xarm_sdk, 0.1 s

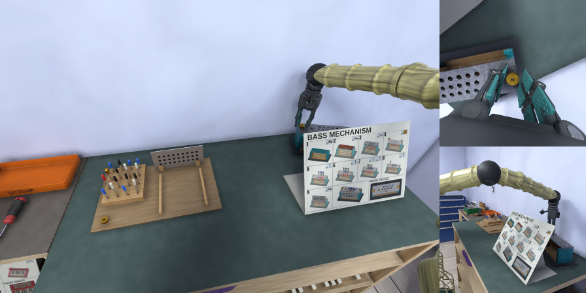R 910 -470 135, -1 0 -100, 66 76 -1, 31. Base. Head -5 41. Camera 135 -9 693, 75 -7 -65, -9 -100 0
arm.set_servo_cartesian([910.1, -470.2, 134.7, -179.7, -0.5, 139.1])
arm.set_gripper_position(237)
base.move(0.0, 0.0, 0.0)
head.move(-5.2, 40.8)

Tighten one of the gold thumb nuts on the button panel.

arm.set_servo_cartesian([909.5, -469.8, 134.0, -179.7, -0.5, 164.1])
arm.set_gripper_position(86)
base.move(-0.1, 0.0, 0.0)
